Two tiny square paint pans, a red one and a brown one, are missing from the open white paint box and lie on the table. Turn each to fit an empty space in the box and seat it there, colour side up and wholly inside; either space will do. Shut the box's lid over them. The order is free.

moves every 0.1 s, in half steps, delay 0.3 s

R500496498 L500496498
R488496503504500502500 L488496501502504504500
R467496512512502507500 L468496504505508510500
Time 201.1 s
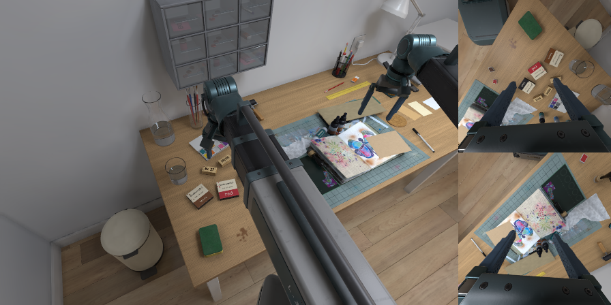C552 R624644406500600500406500533080e624581381 L495644360500600500406500533080e503581335

R442494524519504513500 L447494508509514517500
R421488536525506518464 L435492513511518519464
R409484542529506520500 L427490517508520523500
R405478541530508522500 L418488518508522527500
R405474539530510526500 L414484518508524529500
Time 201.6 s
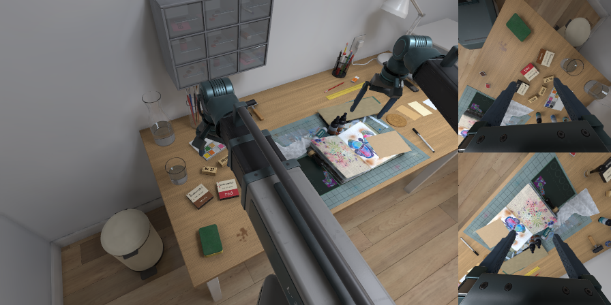C552 R612643411492599512407488534066e619581379 L485643362491599506410489541066e500581334

R407468535528510526500 L415480516506524530500
R409464532526510526500 L419476514504524530500
R412460530524510528500 L421474512502524530500
R416454526524512530500 L421472508500524530500
R418450522524512530500 L423470508500524530500
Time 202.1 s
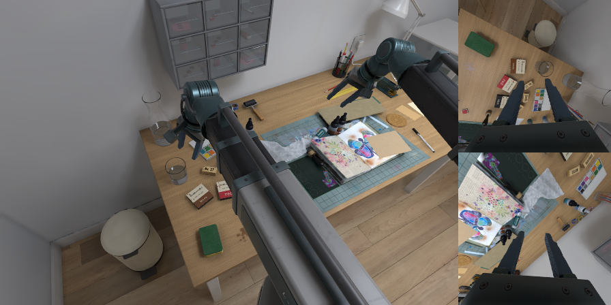C552 R587637422473589537416460536044e607581373 L463640367468594516426465558044e493581334

R422448518522512530500 L427468507498524530500
R425446517520514530500 L427466505496524530500
R431444513520514530500 L432464503496522530500
R433442511518514531500 L434462503494522532500
R437440507518514531500 L436460503492522531500
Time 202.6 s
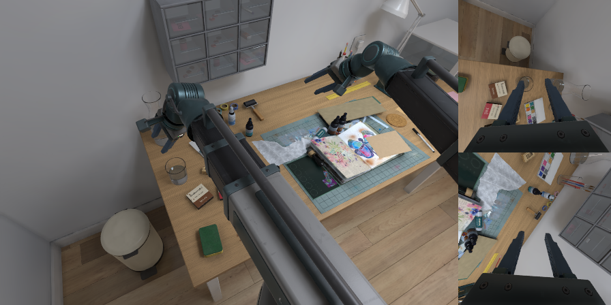C552 R564624429457568559436431534044e597581368 L441632370448582524455449574044e486581332

R443438506516514531500 L438460502492522529500
R448438502516514533500 L440460500490520529500
R454438501514516533500 L444458500488520531500
R458438499514516533500 L446458500488520531500
R462438497512516533500 L448458498488520529500
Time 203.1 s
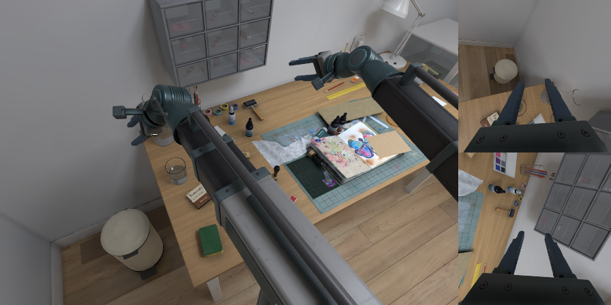C552 R549611431449547572461413530044e587581361 L425624371434569529482447583044e480581330

R466440494512516533500 L452460499486520529500
R473442492510516533500 L454458499484518529500
R477444490510516535500 L456458499484518529500
R481446489508516535500 L458458499484518529500
R487450487508516533500 L460458497484518529500
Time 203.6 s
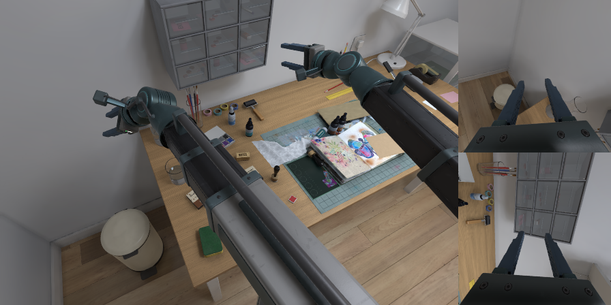C552 R540597431450525583493403524044e578581354 L411615372423554535511458590044e474581329

R489452485506516532500 L462458497482516529500
R495454484506518534500 L466460498482516529500
R497458482506518534500 L470462498482514527500
R501460480504518534500 L474466498484514525500
R504464478504518534500 L476468498484512523500
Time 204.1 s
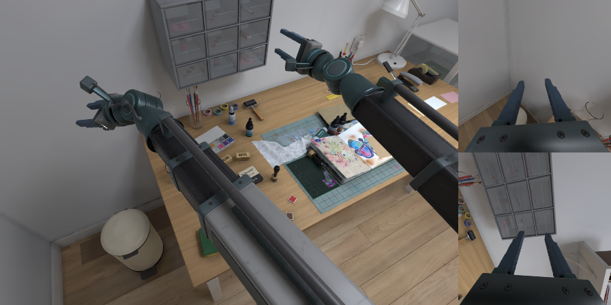C552 R536585428459506591526405518044e571581347 L401606372417539540534479592044e469581326

R508470476502520534500 L480472497487510519500
R512474475502520534500 L486478497491508515500
R514478473502520534500 L492484497493504510500
R518482471499520536500 L498490498
R518488469500520534500
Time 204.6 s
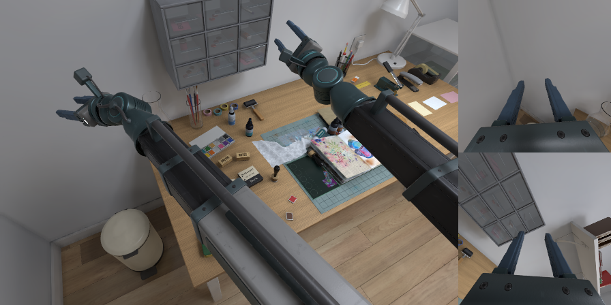C552 R537577423476494597556418509044e563581339 L395599372415528544546498589044e464581324

R522492468498520534500
R523498466498520534500
R525502464496522534500
R525508462496522532500
R525514458496522532500
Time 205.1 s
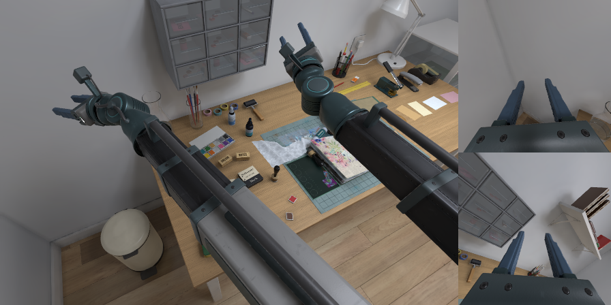C552 R542576415496491600580440498044e557581331 L394599372414527544546500589044e464581325

R525518456494522532500
R526522452494524532500
R526528450492524531500
R524532446490524529500
R526536442490526529500
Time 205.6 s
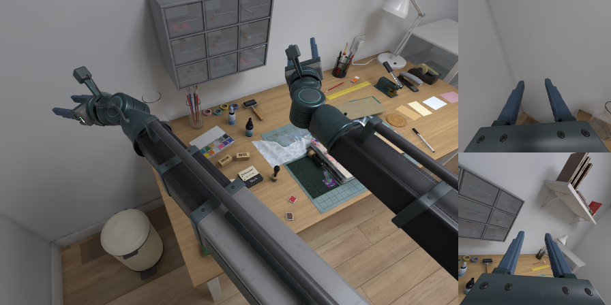C552 R548580404518498598592465482044e551581322 L394599372414527544546500589044e464581325

R525540438490526529500
R523544433488526527500
R519546429486528527500
R519548425486528525500
R518550419484528525500
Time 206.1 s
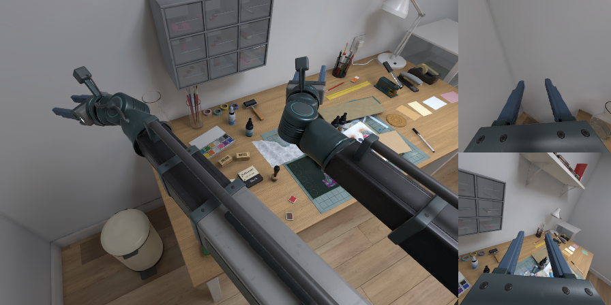C552 R554591389538515591592487463044e546581312 L394599372414527544546500589044e464581325

R516550417484528523500
R512548415484528521500
R511540429487524515500
R508528444489516511500
R506516466493510508500
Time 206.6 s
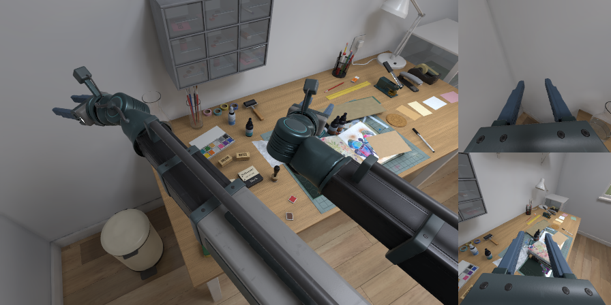C552 R558604368554536576581499442044e542581302 L394599372414527544546500589044e464581325

R503506486
R500500496498502500500
hold
hold
hold
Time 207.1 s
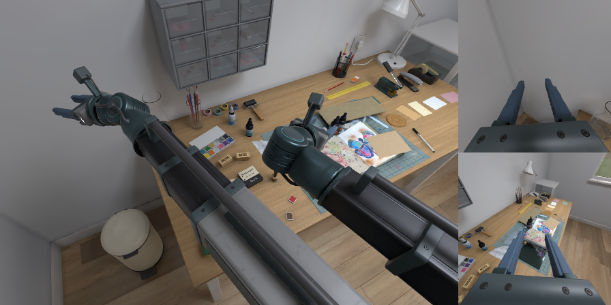C552 R559608360558543569576500435044e540581299 L394599372415527544546500589044e464581325

hold
hold
R504496498
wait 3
R502498498
R502502498 L502500498
R502508498e500512500 L502508498e498512500
R502516498e500520498 L502516498e498520500
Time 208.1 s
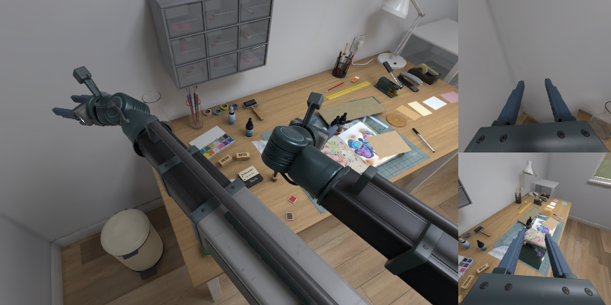C552 R560608360559543569576500435044e541581299 L394599372415527544546500589044e464581325

R502524498e500528498 L502522498e498528500
R500532498e500536498 L502530498e498536500
R500538498e500540500 L502536498e498540500
R502546498e500544500 L500544498e498544500
R502552498e502544500 L500550498e496544502
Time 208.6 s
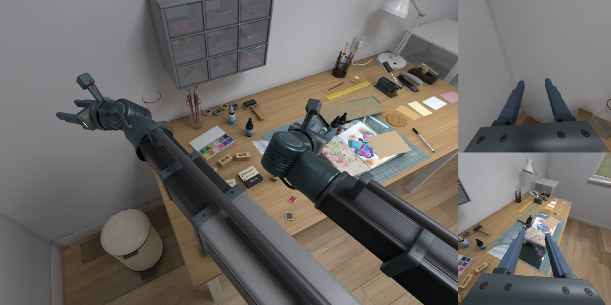C552 R560614360559543569576500435044e541586299 L394604372415527544546500589044e464586324

R502554498e502546502 L502552498e496546502
R502550498e502546500 L502550498e498546500
R502548498e500546500 L502548498e498546500
R502550498e500546500 L502548498e498546500
R502548498e500546500 L502546498e498546500
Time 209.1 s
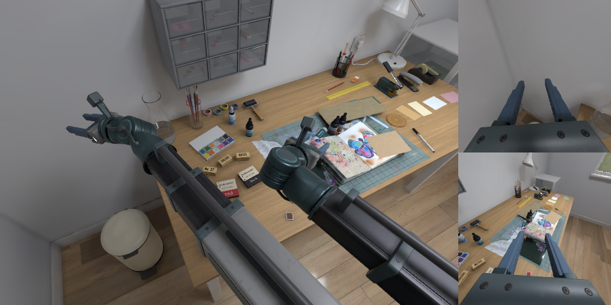C552 R560627360558545568576500435044e541599299 L394617372415529544546500589044e464599325

R502546498e500544500 L502544498e498544500
R500546498e500546500 L502544498e498546500
R500546498e500546500 L502544498e498546500
R502548498e500544500 L502546500e498544500
R502548498e502544500 L502546500e498544500
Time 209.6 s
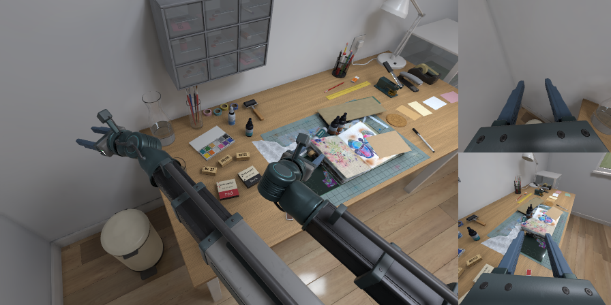C552 R560639360558544568576500435044e541611299 L394630372415529544546500589044e464611325

R502548498e500546500 L502548498e498546500
R500548498e500544500 L500546498e498544500
R500548498e500544500 L500546498e498544500
R502550498e500546500 L502548498e498546500
R502550498e502546500 L502548498e498546500
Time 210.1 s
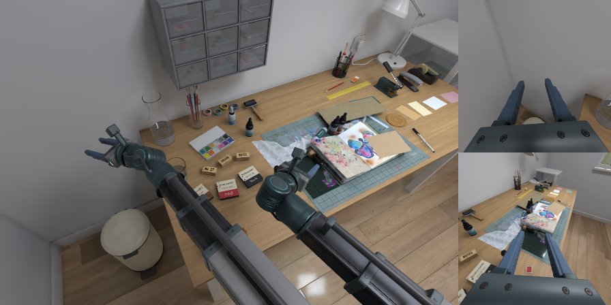C552 R560652360558545568576500435044e541624299 L394642372415529544546500589044e464624325

R502548498e500544500 L502546498e498544500
R500548498e500546500 L502546498e498546500
R500548498e500544500 L502546498e498544500
R502546500e500544500 L502544498e498544500
R502548500e502544500 L500546498e498544500
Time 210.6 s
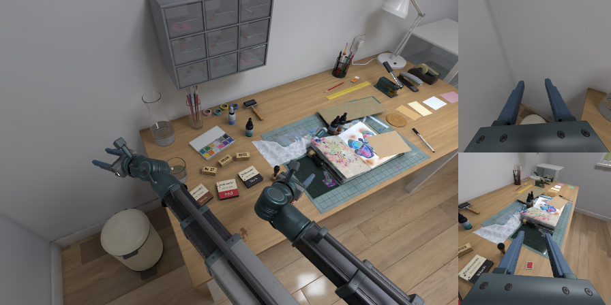C552 R560665360558545568576500435044e541636299 L394655372415529544546500589044e464636325

R502548498e500546500 L500546498e498546500
R500548498e500546498 L500546498e498546500
R500546498e500546498 L502544498e500546500
R502548498e500546500 L502546500e498546500
R502546498e502546500 L502546500e498546500
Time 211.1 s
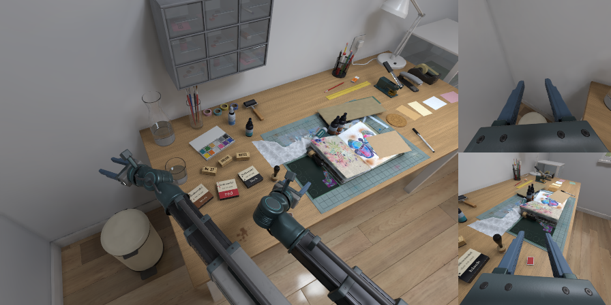C552 R560677360558545568576500435044e541649299 L394667372415529544546500589044e464649325

R502546498e500544500 L502546498e498544500
R500548498e500546500 L502546498e498546498
R500544498e500544500 L502542498e500544500
R500538500e498546498 L500536500e500546498
R502530500e500538498 L502528500e500538498
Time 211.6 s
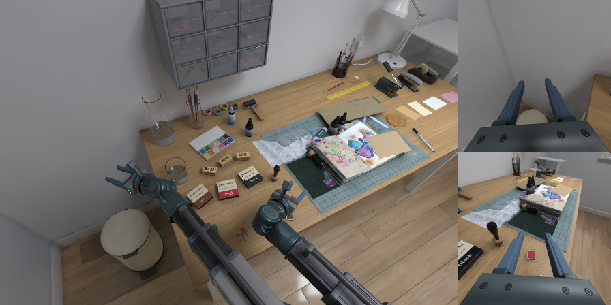C552 R560691360558544568576500435044e541661299 L394681372415529544546500589044e464661325

R502522498e500528498 L502520498e500528498
R502512498e500516498 L502510498e500516498
R500504498e500508498 L500504498e498508500
hold
hold
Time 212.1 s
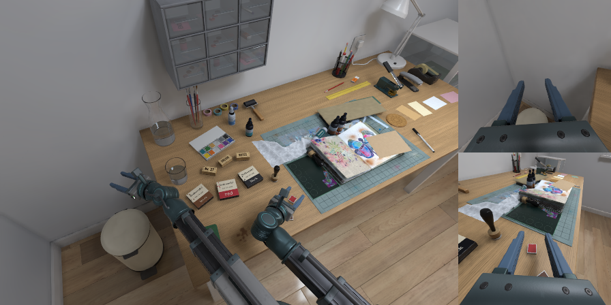C552 R560697360559543569576500435044e541670299 L394687372415527544546500589044e464670325

hold
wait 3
R502510500496498504500
R502524502489498509500
R502536504485498513500
R502540504483498515500
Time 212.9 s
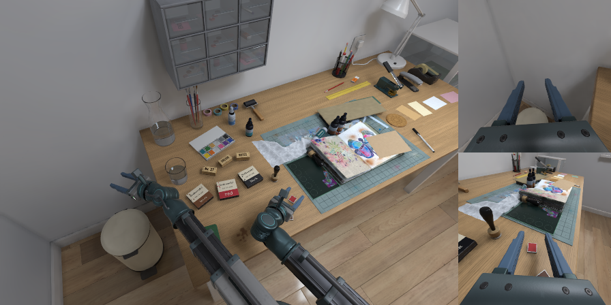C552 R560698360558545568577500436044e541670299 L394688372415528544546500589044e464670325

R502532502487498513500
R500522500491498509500
hold
R502502498498500502500
hold
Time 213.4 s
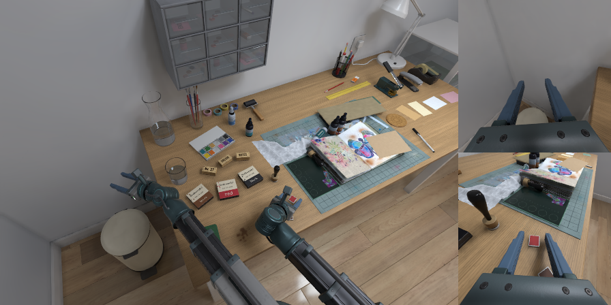C552 R560707361551558563578500437044e544670303 L394688372415528544546500589044e464670325

R502498498500500500476
hold
hold
hold
hold
hold
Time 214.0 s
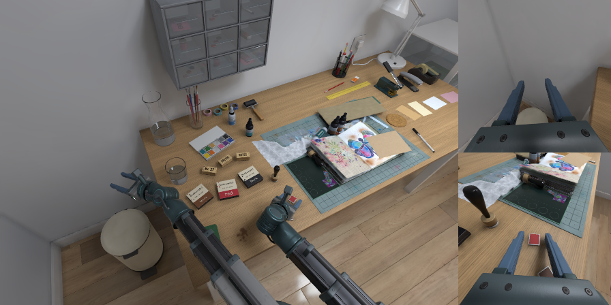C552 R560708361551559563578500437036e545670303 L394688372415528544546500589044e464670325

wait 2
R502484500506500494504
R502466500513500489500
R500450500521500483500
R500438506525500482500
R499428520531498482500
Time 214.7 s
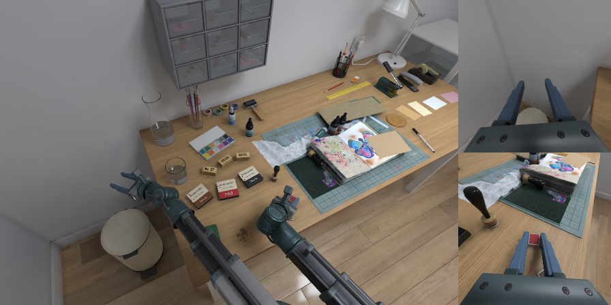C552 R560706361552556564578500437023e544670302 L394688372415528544546500589044e464670325

R500424532535496485500
R499420538537494487500
R493418540537494487500
R483420541535490486500
R475422544535486488500
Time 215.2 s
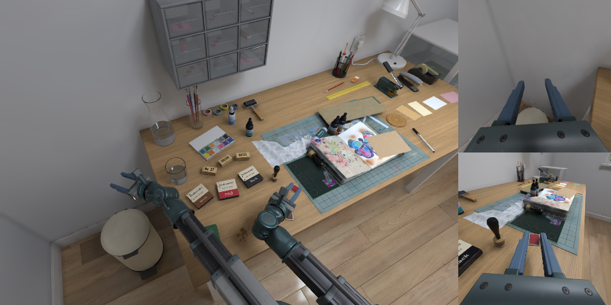C552 R559687368557527578580506440023e541670301 L394688372415528544546500589044e464670325

R462426551533480492500
R450434555530476494500
R440442558526472496500
R434448557524468496500
R428456557520466497500
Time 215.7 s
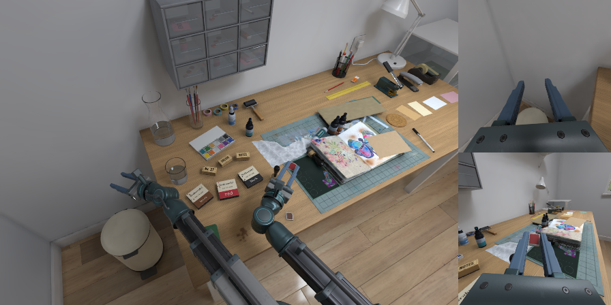C552 R552671379548500588587514452023e539670306 L394688372415528544546500589044e464670325

R422462556516464497500
R418470556512462497500
R416478552508462499500
R414486548506462498500
R412490546502460496500
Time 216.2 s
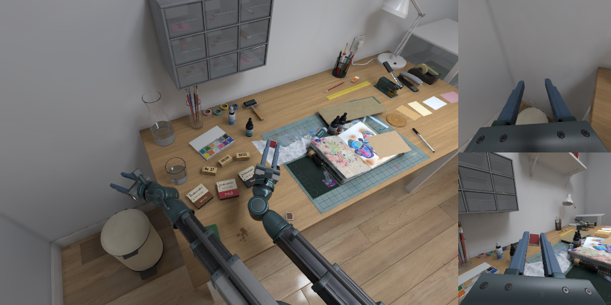C552 R533660395521482596597518483023e536670316 L394688372415528544546500589044e464670325

R415498542500460494500
R417504536498462494500
R417510532497462492500
R420516530493464489500
R426526527491466487500
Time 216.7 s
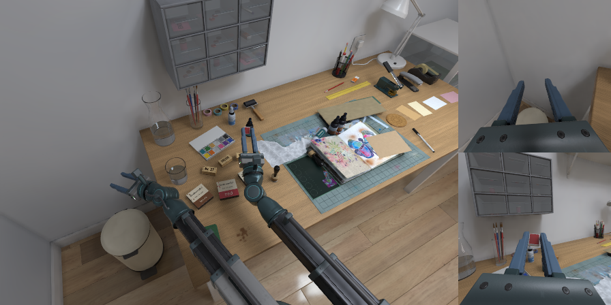C552 R510658407486480597597515517023e534670328 L394688372415528544546500589044e464670325

R430534523487466485500
R438544522485468483500
R446550520483472483500
R459554519481476481500
R469558516479478480500
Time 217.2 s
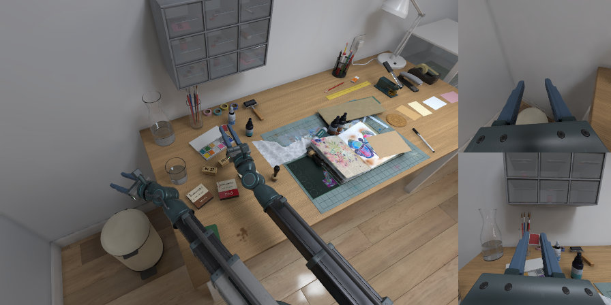C552 R488666415452493587587507548023e533670340 L394688372415528544546500589044e464670325

R481562515479484480500
R487562515478488478500
R497564516478490478500
R503562514478492478500
R509556513479494480500
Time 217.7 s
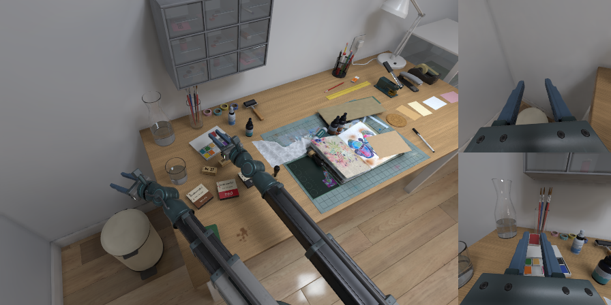C552 R480680420439516577579503562023e532670351 L394688372415528544546500589044e464670325

R511550511481496481500
R513538509485498485500
R512526505491500489500
hold
R502500498498500498500
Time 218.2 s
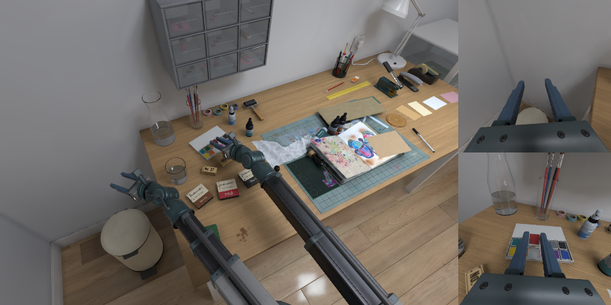C552 R481696424439540569575500566023e533670360 L394688372415528544546500589044e464670325

hold
R502496498
hold
hold
hold
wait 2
